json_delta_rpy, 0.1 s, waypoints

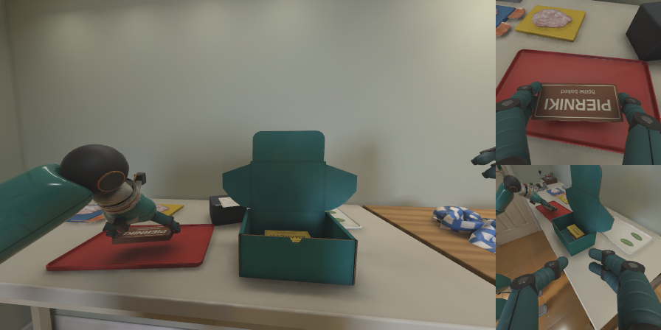R 457 -322 234, 43 74 -52, 86 -50 0, 30, tips 0 -24 146, 12 23 147, -12 23 147. L 569 294 58, 66 21 -72, 24 -97 -6, 116, tips 0 68 147, 12 -62 149, -12 -69 147. Base. Camera 200 9 255, 99 9 -9, 9 -100 0

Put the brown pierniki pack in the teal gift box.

{"right": {"position": {"x": 0.5, "y": -0.2, "z": -0.4}, "thumb": {"thumb_x": 0.0, "thumb_y": -0.2, "thumb_z": 0.1}, "index": {"index_x": 0.0, "index_y": 0.2, "index_z": 0.2}, "middle": {"middle_x": 0.0, "middle_y": 0.2, "middle_z": 0.2}}, "left": {"position": {"x": -12.3, "y": -77.8, "z": 63.7}, "rotation": {"roll": 0.4, "pitch": -1.0, "yaw": -4.5}, "grip": 0.79, "thumb": {"thumb_x": 0.0, "thumb_y": -6.3, "thumb_z": 1.6}, "index": {"index_x": 0.0, "index_y": 1.1, "index_z": 0.3}, "middle": {"middle_x": 0.0, "middle_y": 10.1, "middle_z": 1.8}}, "base": {"forward": 0.0, "left": 0.2, "turn_left": 0.0}}
